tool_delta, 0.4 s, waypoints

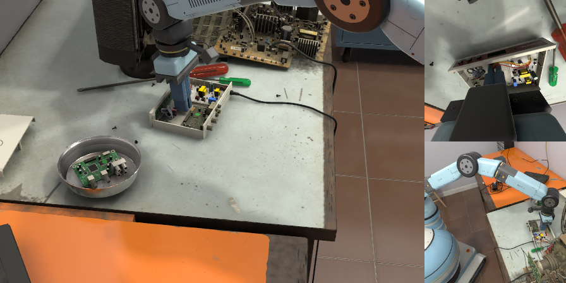R -62 765 1102, 10 99 -5, 42 0 91, 4. Camera 1547, 0 62 79, 100 0 0

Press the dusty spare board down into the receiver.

R497501490501500512496
